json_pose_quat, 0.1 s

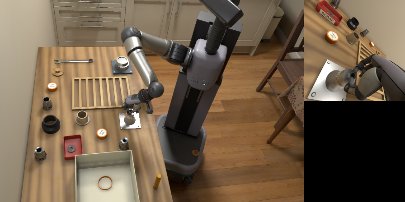R 422 -273 74, -1 0 -100, 9 -100 -1, 6, tips 15 25 90, 15 50 92, 6 37 53, -8 34 48. Base. Camera 1262 -54 1164, -65 -10 -75, -30 94 13
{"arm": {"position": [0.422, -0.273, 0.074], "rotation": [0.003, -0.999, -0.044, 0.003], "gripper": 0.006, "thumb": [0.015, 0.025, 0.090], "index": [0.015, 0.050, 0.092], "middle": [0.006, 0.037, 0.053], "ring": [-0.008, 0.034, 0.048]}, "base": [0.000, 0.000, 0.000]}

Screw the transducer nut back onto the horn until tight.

{"arm": {"position": [0.422, -0.272, 0.072], "rotation": [-0.001, -0.964, 0.264, 0.001], "gripper": 0.000, "thumb": [0.015, 0.028, 0.088], "index": [0.017, 0.043, 0.088]}}
